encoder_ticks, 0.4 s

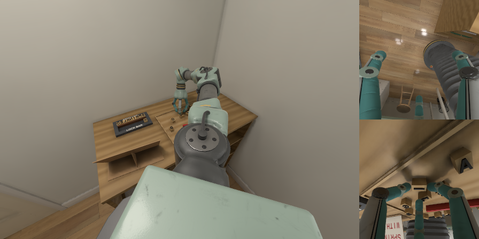R joints 89 92 -111 51 -98 109 -62, 220 -705 887, -7 35 -93, -94 28 18, 40, tips 0 -28 146, 24 14 147, -24 14 147. L joints 103 39 -82 115 -117 124 -56, 423 160 1088, 0 0 -100, 0 -100 0, 142, tips 0 82 147, 71 -41 147, -71 -41 147. Torso joints 372. Base. Head -74 43. Camera 47 -82 1412, 20 -70 -68, -96 -27 0
3057,3092,784,2629,929,3291,1348,40,0,-28,146,24,14,147,-24,14,147,3223,2490,1112,3353,714,3463,1416,142,0,82,147,71,-41,147,-71,-41,147,372,0,0,2048,1206,2538

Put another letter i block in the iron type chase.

3056,3091,783,2630,931,3290,1348,30,0,-23,147,20,12,147,-20,12,147,3223,2490,1112,3353,714,3463,1416,142,0,82,147,71,-41,147,-71,-41,147,372,0,0,2048,1206,2538
